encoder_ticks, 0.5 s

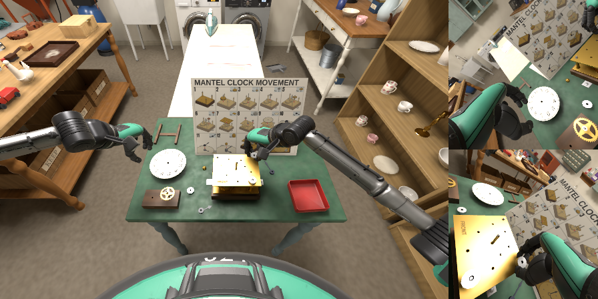R joints 26 38 -43 103 43 -59 2, 464 -102 969, 0 -1 -100, 76 65 0, 17, tips 15 29 124, 24 60 125, 5 62 125, -9 41 57, -21 41 52. L joints 64 78 -87 122 45 -45 47, 426 252 1032, 1 1 -100, -97 25 0, 36, tips 15 -21 124, 23 -72 125, 6 -72 125, -10 -40 66, -22 -40 60. Torso joints 436. Base. Head 0 52. Camera 77 0 1489, 62 0 -78, 0 -100 0
2343,2479,1554,3222,2538,1377,2070,17,15,29,124,24,60,125,5,62,125,-9,41,57,-21,41,52,2780,2934,1056,3441,2564,1534,2580,36,15,-21,124,23,-72,125,6,-72,125,-10,-40,66,-22,-40,60,436,0,0,2048,2049,2634

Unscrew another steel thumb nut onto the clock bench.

2559,2387,1469,2883,3033,1139,1155,2,16,42,121,23,53,123,5,56,122,-10,42,56,-21,41,52,2780,2933,1056,3440,2565,1534,2579,36,15,-21,124,23,-72,125,6,-72,125,-10,-40,66,-22,-40,60,436,0,0,2048,2048,2634
